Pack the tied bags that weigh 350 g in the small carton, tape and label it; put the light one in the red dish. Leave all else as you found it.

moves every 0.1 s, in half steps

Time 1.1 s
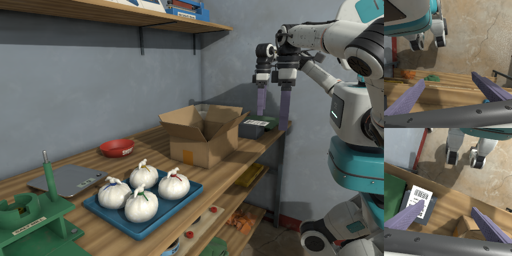C516 R579559517500600500465500406128e637504563 L573551435500600500465500406128e585497361

hold
R500496500 L500496500
R500488500e500488500 L500488500e500488500
R500478500e500476500 L500478500e500476500
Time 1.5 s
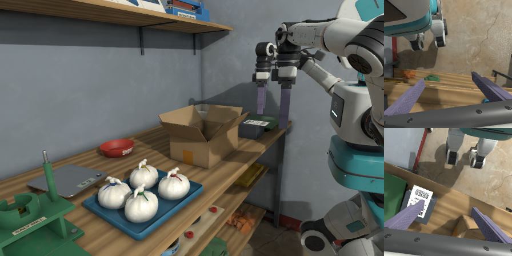C516 R578558518500600500465500406128e637503563 L573550435500600500465500406128e585496362

R500468500e500466500 L500468500e500466500
R500458500e500462500 L500458500e500462500
R500450500e499458498 L500450500e501458502
R502452499e499458498 L500452500e501458502
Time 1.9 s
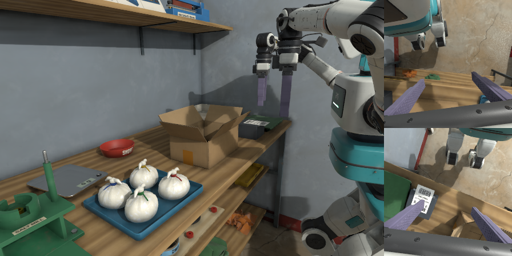C516 R579547518500600500465500406128e637494562 L573539435500600500465500406128e585487362

R500458500e500458500 L500458500e501458502
R500462500e500460500 L500462500e500460500
R500460500e500460500 L500460500e500460500
R500462500e500460500 L500462500e500460500
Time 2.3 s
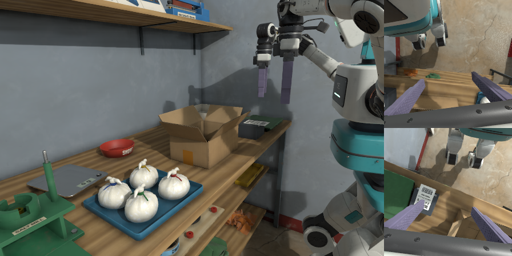C516 R579539517500600500465500406128e637485562 L573531435500600500465500406128e585478362

R500462500e500460500 L502462499e500460500
R500460500e500460500 L500460500e500460500
R500458500e500460500 L500458500e500460500
R500462500e500460500 L500462500e500460500
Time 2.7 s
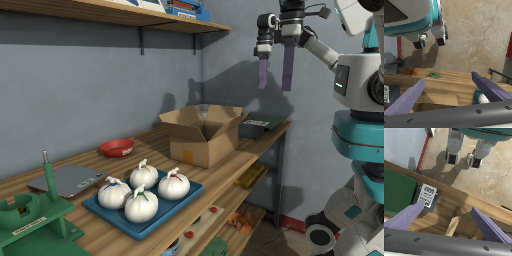C516 R579529517500600500465500406128e637476562 L573521435500600500465500406128e585469362

R500462500e500460500 L500464500e500460500
R500460500e500460500 L500460500e500460500
R500460500e500460500 L500460500e500462500
R500462500e500462500 L500462500e500462500
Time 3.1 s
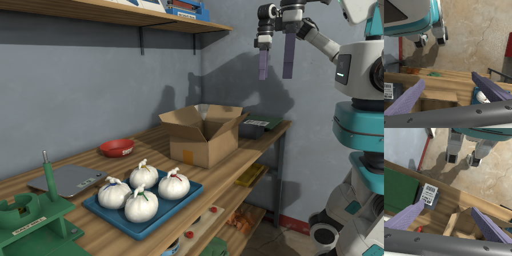C516 R579521517500600500465500406128e637467562 L573512435500600500465500406128e585460362

R500462500e498462501 L500462500e500462500
R500462500e498462501 L500460500e500460500
R500466500e500462500 L500466500e497462499
R500474500e499464503 L500474500e497464499
